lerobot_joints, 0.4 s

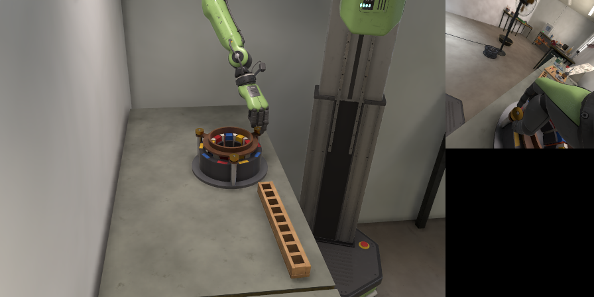R joints -61 86 123 -11 55, 268 -298 115, -1 2 -100, 79 61 0, 18, tips 13 25 125, 17 70 126, 6 45 69, -10 42 62. Torso joints 869. Base. Camera 1453 -149 725, -84 -19 -50, -23 97 2
{"j1.pos": -60.9, "j2.pos": 86.4, "j3.pos": 123.5, "j4.pos": -11.0, "j5.pos": 55.0, "grip.pos": 18, "thumb_x.pos": 12.5, "thumb_y.pos": 24.8, "thumb_z.pos": 124.5, "index_x.pos": 17.5, "index_y.pos": 70.3, "index_z.pos": 125.8, "middle_x.pos": 6.4, "middle_y.pos": 44.6, "middle_z.pos": 68.8, "ring_x.pos": -10.4, "ring_y.pos": 42.0, "ring_z.pos": 61.9, "t1.pos": 869.4, "forward.pos": 0.0, "left.pos": 0.0, "turn_left.pos": 0.0}

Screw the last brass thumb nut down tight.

{"j1.pos": -60.9, "j2.pos": 86.5, "j3.pos": 123.5, "j4.pos": -11.0, "j5.pos": 55.0, "grip.pos": 0, "thumb_x.pos": 2.7, "thumb_y.pos": 39.5, "thumb_z.pos": 123.8, "index_x.pos": 28.4, "index_y.pos": 55.8, "index_z.pos": 123.9, "middle_x.pos": 6.4, "middle_y.pos": 44.6, "middle_z.pos": 68.1, "ring_x.pos": -10.4, "ring_y.pos": 42.0, "ring_z.pos": 61.1, "t1.pos": 869.4, "forward.pos": 0.0, "left.pos": 0.0, "turn_left.pos": 0.0}
